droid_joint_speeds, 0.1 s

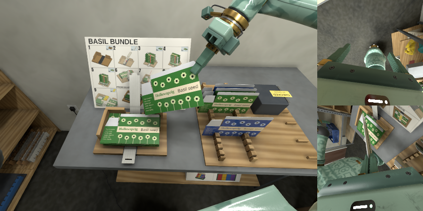R joints 107 61 -93 101 -77 94 -19, 440 -211 282, -15 60 -79, 45 -67 -59, 2. L joints 66 8 78 95 60 141 70, 310 585 102, -6 -5 -100, 67 -74 0, 110. Torso joints 354. Base. Head -15 50. Camera 135 -20 536, 62 -17 -77, -26 -97 0

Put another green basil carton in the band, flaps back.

[-0.06, -0.78, -0.02, -0.47, 0.27, 0.23, 1.14, 1.00, 0.00, 0.00, 0.00, 0.01, 0.00, 0.00, -0.01, 0.00, 0.000, 0.000, 0.000, 0.00, 0.00, 0.00]
